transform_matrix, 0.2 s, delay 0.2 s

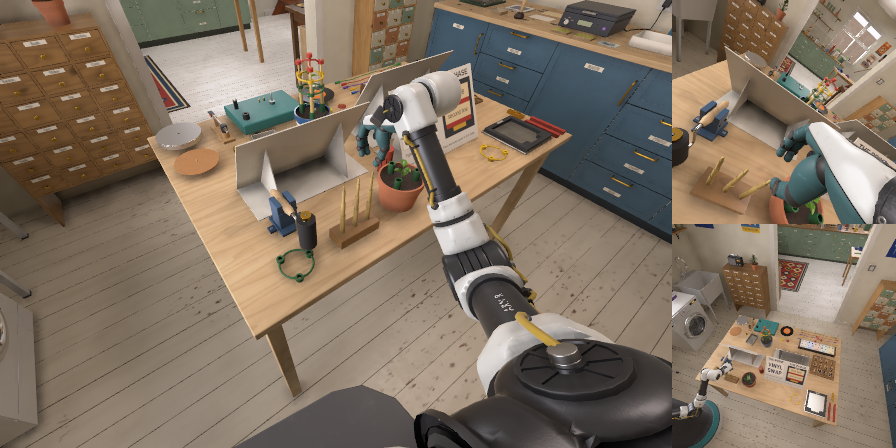R 568 -390 250, 7 7 -100, 99 9 7, 30, tips 15 24 124, 24 69 125, 7 69 125, -10 40 66, -21 40 59. Base. Head -27 47. Camera 74 -41 671, 59 -31 -74, -45 -89 1
matrix: -0.094 0.993 0.067 0.568 0.994 0.090 0.068 -0.390 0.062 0.073 -0.995 0.250; gripper: 0.030; thumb: 0.015 0.024 0.124; index: 0.024 0.069 0.125; middle: 0.007 0.069 0.125; ring: -0.010 0.040 0.066; little: -0.021 0.040 0.059
base: 0.000 0.000 0.000
head: -0.472 0.815

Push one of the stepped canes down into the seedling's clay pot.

matrix: -0.152 0.987 0.057 0.560 0.988 0.152 0.011 -0.397 0.002 0.058 -0.998 0.241; middle: 0.007 0.070 0.125; ring: -0.010 0.041 0.066
